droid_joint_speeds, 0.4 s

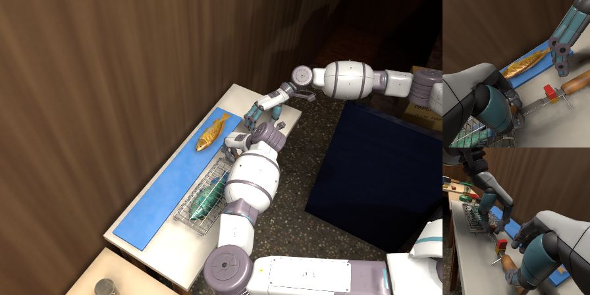R joints 78 46 -67 82 122 -44 -48, 775 -126 67, -5 47 -88, 51 77 39, 45, tips 21 25 153, 33 91 155, 9 91 154. L joints 86 33 -79 103 -147 81 -100, 753 28 54, 1 -5 -100, -99 -15 0, 11, tips 22 -41 153, 30 -73 154, 6 -72 154. Torso joints 491. Base. Camera 260 701 1167, 40 -47 -79, -75 -66 1

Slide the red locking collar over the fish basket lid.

[-0.05, -0.03, -0.05, 0.11, -0.13, 0.18, 0.14, 0.62, 0.000, 0.000, 0.000, 0.000, 0.000, 0.000, 0.000, 0.000, 0.000, 0.00, 0.00, 0.00, 0.00, 0.00, 0.00, 0.00, 1.00, 0.003, -0.002, -0.002, 0.000, 0.000, 0.000, 0.000, 0.000, 0.000, 0.000, 0.000, 0.000, 0.000]
